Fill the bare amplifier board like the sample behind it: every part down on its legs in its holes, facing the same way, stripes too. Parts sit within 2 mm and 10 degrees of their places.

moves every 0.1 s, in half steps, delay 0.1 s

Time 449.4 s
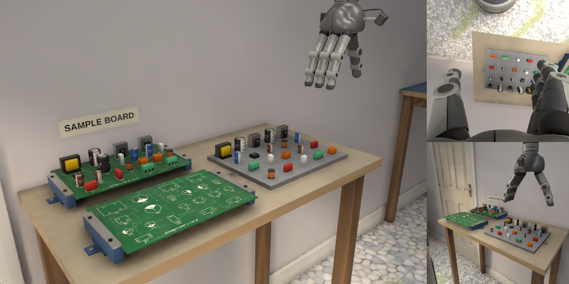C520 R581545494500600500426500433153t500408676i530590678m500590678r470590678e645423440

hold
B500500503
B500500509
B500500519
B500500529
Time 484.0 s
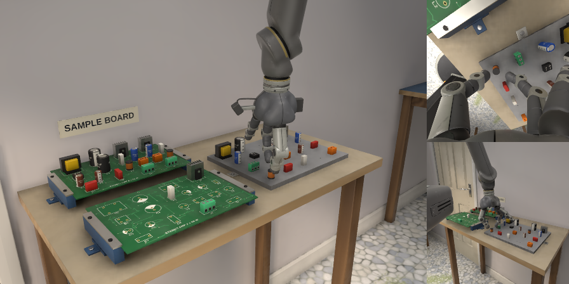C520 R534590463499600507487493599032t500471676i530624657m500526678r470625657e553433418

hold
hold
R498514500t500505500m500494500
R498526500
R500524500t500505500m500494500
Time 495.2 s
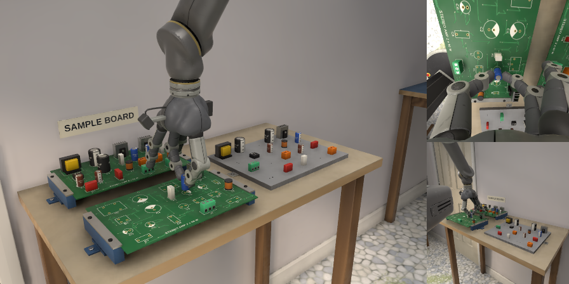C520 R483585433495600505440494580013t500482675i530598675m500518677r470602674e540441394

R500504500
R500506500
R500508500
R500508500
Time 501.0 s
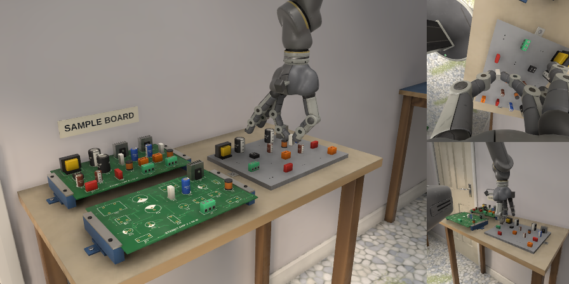C520 R546576474499600501416499554005t500485676i530605671m500513678r470606671e570424429

R395492438499422498500i500493504r500494503
R397500439500422500500
R397502439500422502500r500496502
R400510437498424501500r500496502
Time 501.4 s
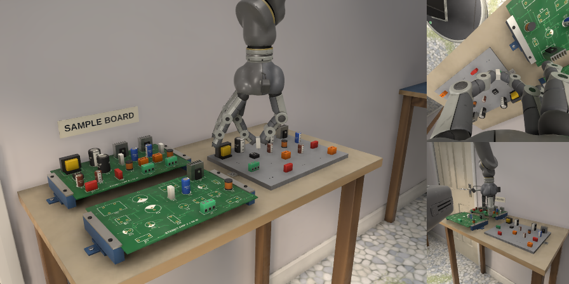C520 R522574460500600500400500496005t500485676i530598675m500513678r470599674e565424422

R401522440500426500500
R415540449500436500500
R433554460500450502500
R464546479500472502500
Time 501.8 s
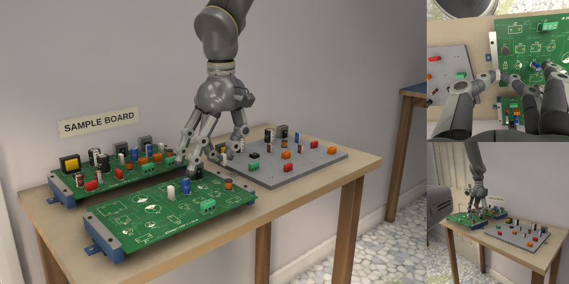C520 R502581448501600500416501446005t500485676i530597676m500513678r470596676e556431421

R487526493
R498510500500500502500
R502502500
hold
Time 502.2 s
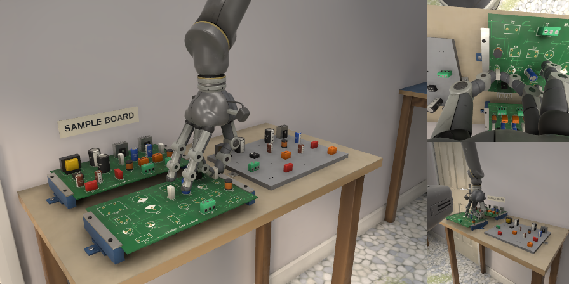C520 R499586446501600500421501439005t500485676i530597676m500513678r470596676e550436422

hold
hold
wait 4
R500500500500500502500
R503502503495500505500
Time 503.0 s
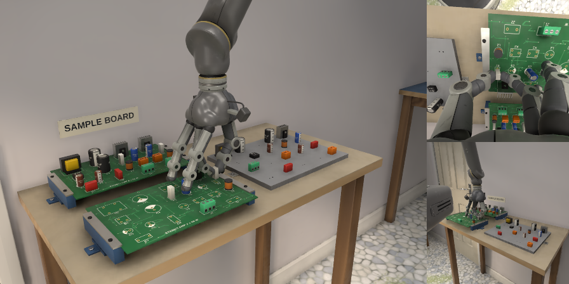C520 R499586446500600500421500439005t500485676i530597676m500513678r470596676e551436422

R505502503491500510500
R503502505494500509500
R501502502
R499504498
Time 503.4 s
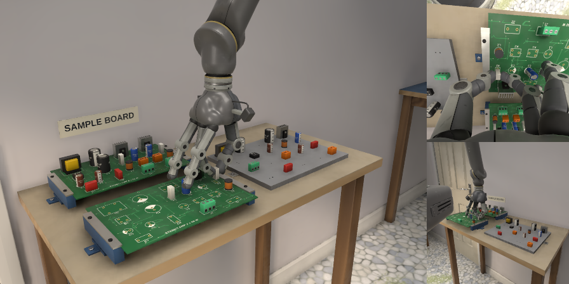C520 R500587447495600496421494439005t500485676i530597676m500513678r470596676e554436427

R500506498
R502508500
R500508500
hold
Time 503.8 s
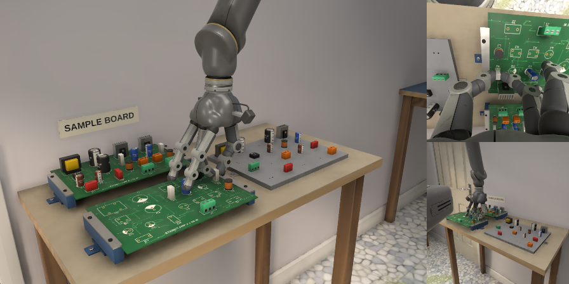C520 R500588446495600496421493439005t500485676i530597676m500513678r470596676e553436428

R500502500
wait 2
Rt500507497i500499500m500488495r500499500
R500502500t500502499m500495498
Rt500499500i500501500m500501500r500501500
Rt500498500i500501500m500502500r500501500
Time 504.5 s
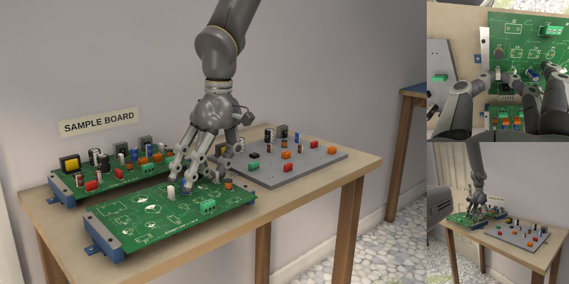C520 R500589447495600496421493439007t500484676i530598676m500514678r470596676e553437428

Rt500497500m500503500
Rt500496500m500504500
Rt500495500i500512493m500504500r500513493
Rt500497500i500515491r500517490
R500498500i500516490r500516490
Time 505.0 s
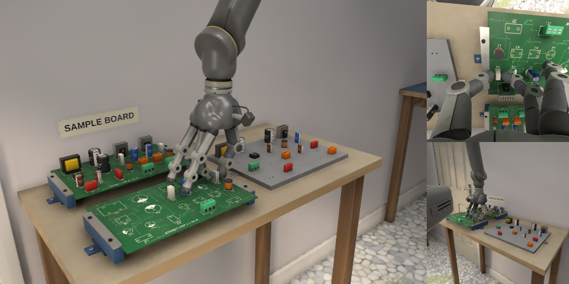C520 R500589447495600496421493439015t500480676i530603673m500518678r470602673e553437428

R500490500i500514490r500513491
R500480500i500513490r500513490
R502468500i500510492r500510492
R500460500r500506494
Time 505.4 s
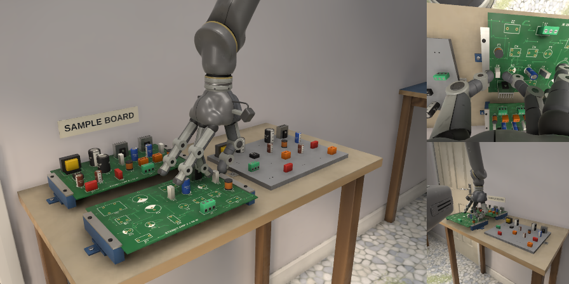C520 R500586446495600496421493439017t500479676i530621661m500519678r470620661e554436428

R500468500r500503497
R500482500i500501499
Ri500501499
R500498500
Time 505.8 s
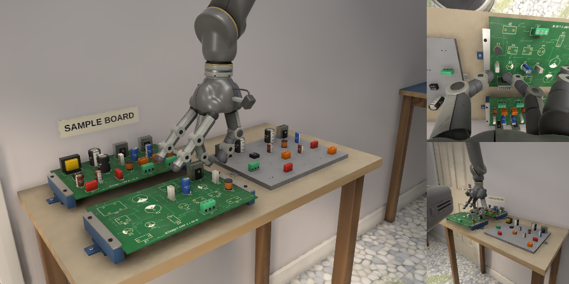C520 R500580447495600496421493439017t500479676i530624658m500519678r470624657e557432426

hold
Ri500502498
Rt500496500m500503500
R508498508t500490500m500509500
R522494522
R549490546500500498500
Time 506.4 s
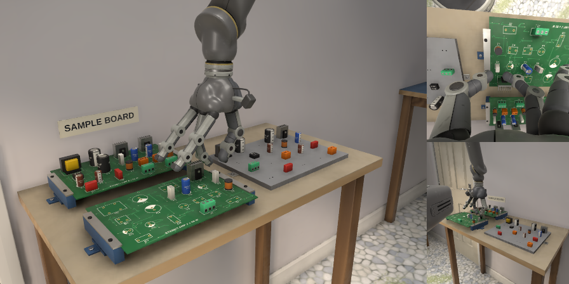C520 R500580447495600496421493439023t500476676i530623659m500522678r470624657e558431426

R574490571e536484523
R587494584503500497500e540486530
R591498587e543490537
R593500587503500497500
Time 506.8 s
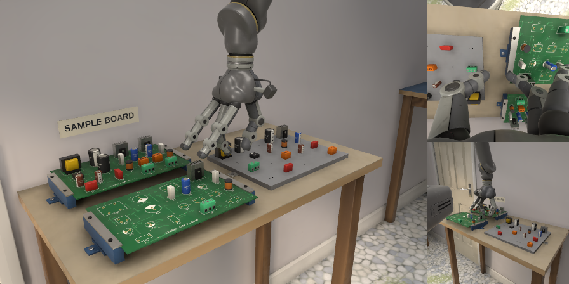C520 R515578461496600497421495439036t500470676i530623659m500528678r470624657e565428432

R594502588
R592514589503500497500
R589530586503502497500
R575548573503502497500
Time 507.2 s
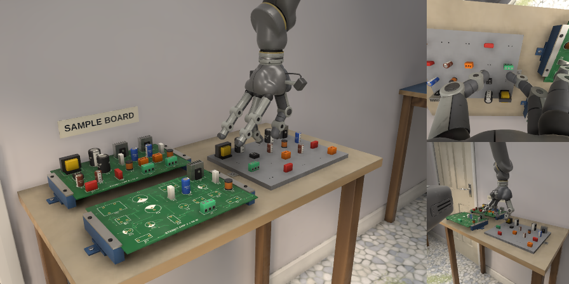C520 R536579481498600499421498439036t500469676i530623659m500528678r470624657e575428441

R559558555503500497500
R532546530
R510526511
R500510500
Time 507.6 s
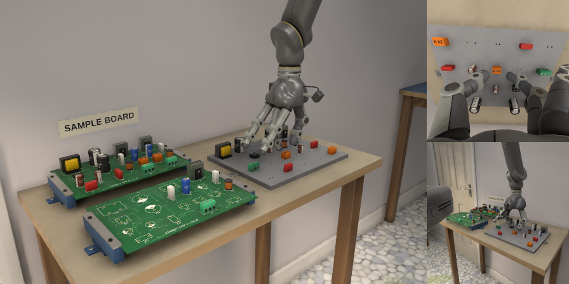C520 R549590493500600499421500439036t500469676i530623659m500528678r470624657e577436452

R500502498
hold
hold
R499514498t500505500i500502498m500495500
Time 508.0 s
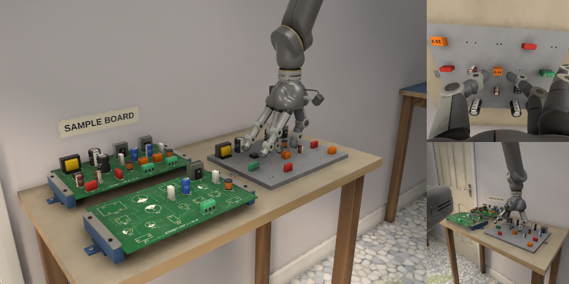C520 R549591494500600500421500439036t500469676i530623659m500528678r470624657e577436453

R500526500m500494500
R500522500t500505500
R500512500t500505500m500494500
Rt500505500m500494500
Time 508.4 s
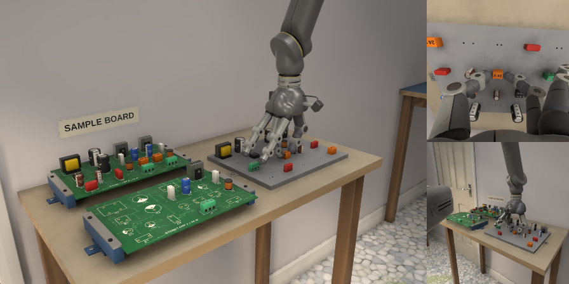C520 R549596494500600500421500439026t500474676i530622660m500523678r470624657e576439455

Rt500505500m500494500
Rt500505500m500494500
R500500500t500502499m500495498
Rt500505498i500499500m500491496r500495504
Rt500508496i500495504m500486493r500493506
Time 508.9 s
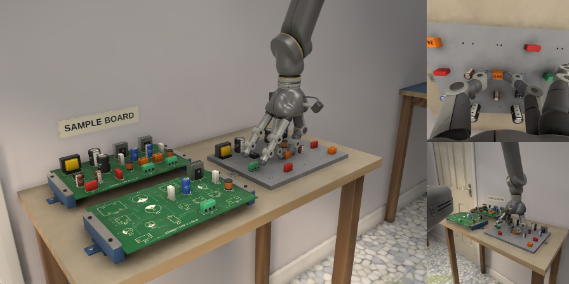C520 R549596493500600500421500439019t500477676i530622660m500519679r470624657e575439455

R500498500i500492506m500487494r500493506
R500486500t500510497i500494505m500486495r500492506
R495470495t500509497i500496503r500492506
R479440475i500498501r500492506
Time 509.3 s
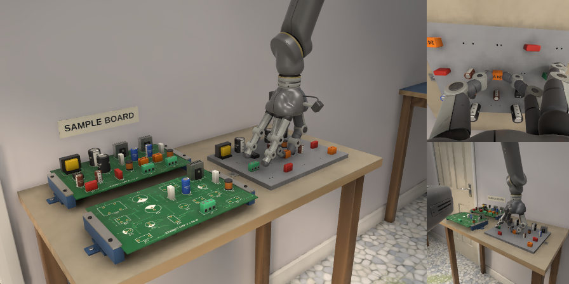C520 R549595494500600500421500439017t500478675i530611668m500518678r470617663e576439455

R460416452i500498501r500492505
R439422428i500498501r500492505
R423444408i500496503r500492505
R414470402i500495503r500492505
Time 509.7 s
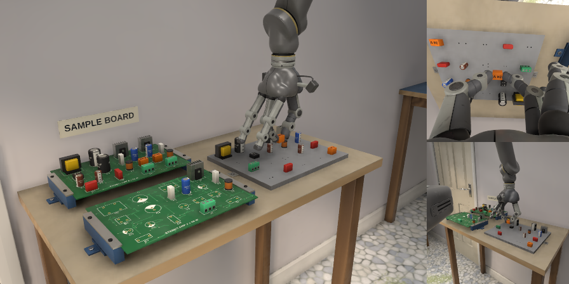C520 R541579484500600501421500439017t500478675i530608670m500518678r470607670e576428442

R413490399i500496502r500492504
R415500400i500500499r500495502
R416500402i500499500r500497501
R416500402i500496502r500497501
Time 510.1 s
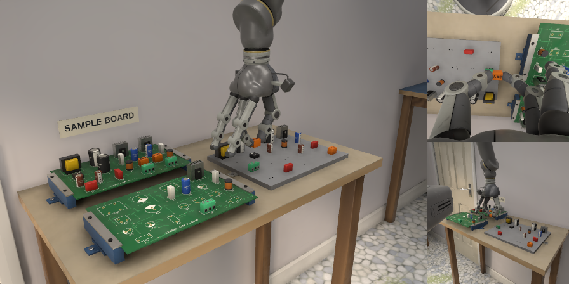C520 R521576461500600500421501439017t500478675i530603673m500518678r470598675e568425428

R415502400i500493503e453512446
R415512400e449520447
R418522403i500495502e447528453
R432540420i500496502
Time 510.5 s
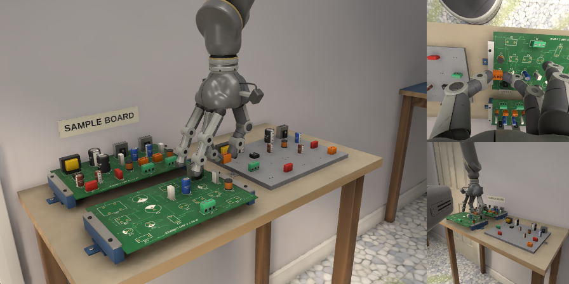C520 R502577439501600500421501439017t500478675i530598675m500518678r470595676e557428416

R447554438
R469546464
R491526488
R500508500
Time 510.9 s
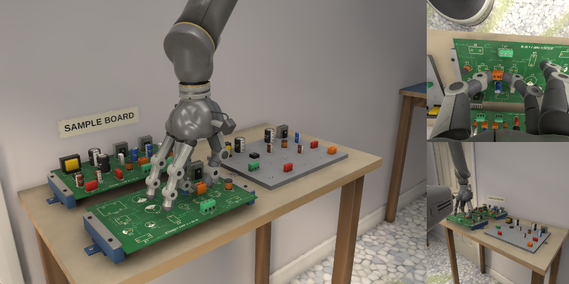C520 R490586425501600500421501439017t500478675i530594676m500518678r470595676e546437410

hold
R500500502
hold
hold
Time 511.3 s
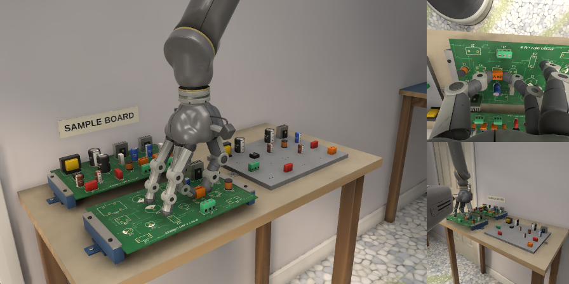C520 R490588425500600500421500439017t500478675i530594677m500518678r470595676e545438410

R501500502497500503500
R502502500495500505500
R502502500497500503500
R500504500
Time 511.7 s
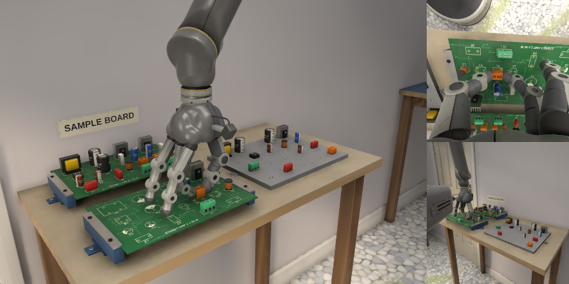C520 R491588425498600498421498439017t500478675i530594677m500518678r470595676e546437412

R500506500
R500506500
R500506500
R500508500
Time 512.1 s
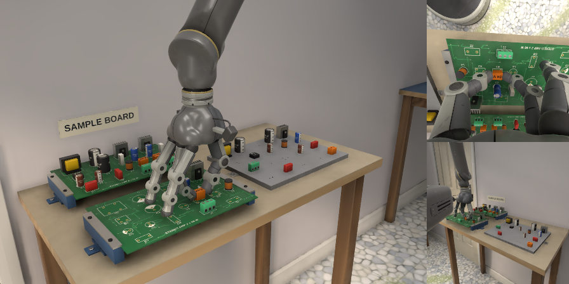C520 R490589425498600498421497439017t500478675i530594677m500518678r470595676e546438413

hold
hold
hold
Rt500506498m500489496
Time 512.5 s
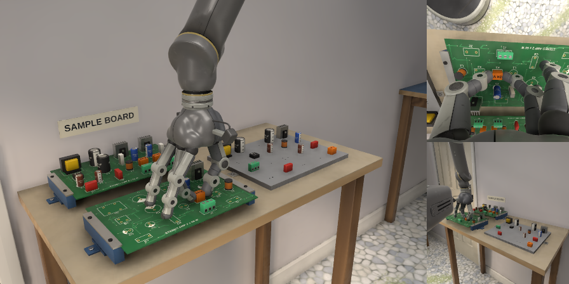C520 R490590425498600498421497439017t500478675i530594677m500518678r470595676e545439413

R500502500t500502499m500496499
Rt500499500m500501500
Rt500498500m500502500
Rt500497500m500503500
Rt500495500m500504500
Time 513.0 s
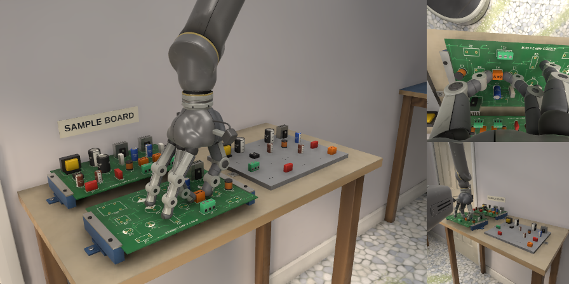C520 R490590425498600498421497439020t500477676i530594677m500520678r470595676e545439413

Rt500493500i500515492m500508500r500514493
Rt500495500i500520489m500506500r500520489
Ri500524485r500522486
R500498500t500504500i500520486m500497499r500519486
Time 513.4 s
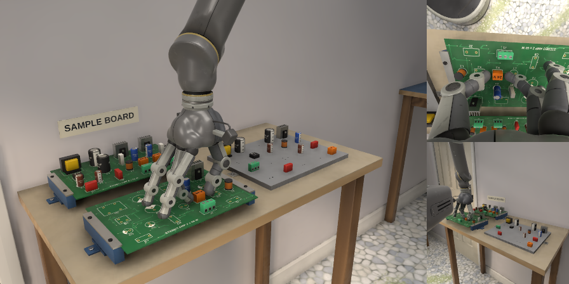C520 R490590425498600498421497439032t500471676i530605671m500526678r470606671e545439413

R502486500t500502500i500512491m500495499r500511491
R505470503500504500500t500505499i500501499m500490497r500501499
R524452520500518500500t500502500i500502498m500498500r500502498
R546444540500536500500t500502500i500501499m500498500r500501499
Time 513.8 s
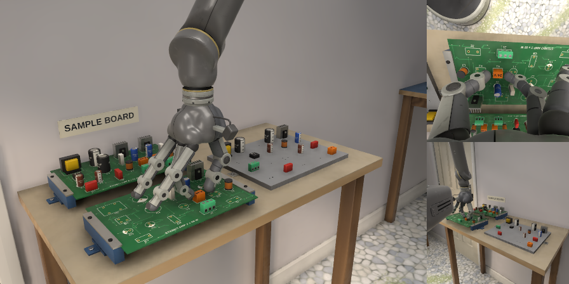C520 R491587425498600498420497440027t500473675i530623658m500522677r470622659e547436413

R570460560500556500500i500506495m500503502r500504497
R587484574500572498500t500502500i500504496m500497500r500501499
R594498580499578496500t500500501i500504496m500502501r500501499
R596500582499578498500i500502498m500501500
